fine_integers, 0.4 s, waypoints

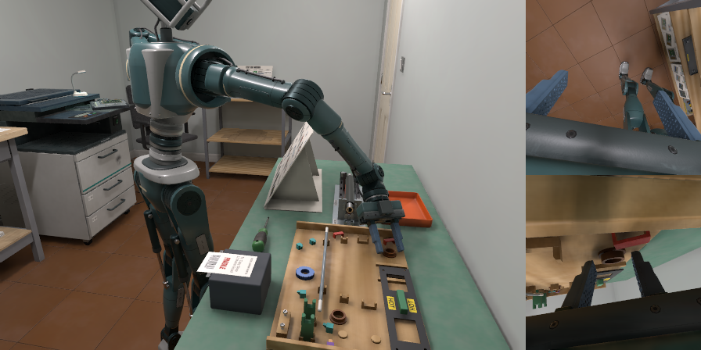R 243 -748 27, -37 -64 -67, 86 -50 0, 46. L 367 327 268, 0 0 -100, 0 -100 0, 110. Base. Camera -510 -1179 532, 58 73 -35, 78 -62 -1
24275,-74810,2749,22143,12738,-9832,4554,36709,32742,26849,31400,12,40,11000,0,0,0

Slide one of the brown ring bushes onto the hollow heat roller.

24298,-74805,2766,22144,12748,-9823,13,36712,32741,26845,31400,11,37,11000,-15,-14,0
